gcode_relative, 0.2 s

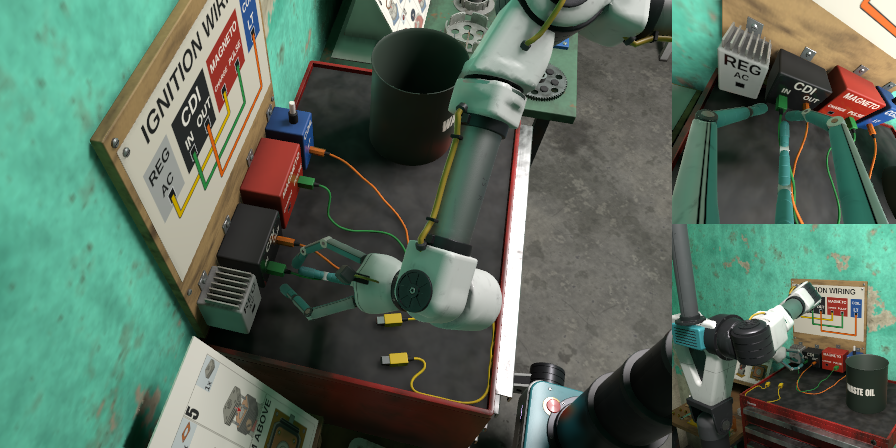R 650 87 71, 82 -20 -53, -24 -97 0, 23, tips 0 -35 200, 8 5 200, -8 5 200. Camera 457 484 857, 17 -53 -83, -96 -29 -1

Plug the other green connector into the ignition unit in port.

G91 G1 X-26.2 Y4.9 Z10.8 A-0.1 B1.3 C3.9 S22.4
